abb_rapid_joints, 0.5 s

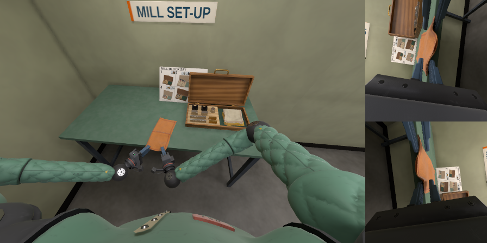R joints 61 15 -123 115 -36 -89 20, 534 158 874, 90 41 -17, 16 7 99, 16. L joints 47 69 -107 124 -74 -46 38, 540 256 874, 84 -51 -17, -15 9 -98, 16. Torso joints 828. Base. Head 3 47. Camera 140 10 1586, 68 3 -74, 5 -100 0
T_ROB_R: MoveAbsJ [61.1,15.3,-123.1,115.0,-35.8,-88.6,19.5], vmax, fine, tool0;
T_ROB_R: g_MoveTo 16.2;
T_ROB_L: MoveAbsJ [47.0,69.3,-107.4,123.6,-73.7,-46.0,37.7], vmax, fine, tool0;
T_ROB_L: g_MoveTo 15.8;
Set_torso [827.8];
Set_base [0.0,0.0,0.0];
Set_head [3.1,47.0];

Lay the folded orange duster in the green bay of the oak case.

T_ROB_R: MoveAbsJ [61.5,15.3,-123.3,114.3,-35.4,-88.0,20.2], vmax, fine, tool0;
T_ROB_R: g_MoveTo 13.2;
T_ROB_L: MoveAbsJ [47.1,68.8,-107.1,122.9,-73.5,-45.7,38.0], vmax, fine, tool0;
T_ROB_L: g_MoveTo 12.8;
Set_head [3.2,46.9];
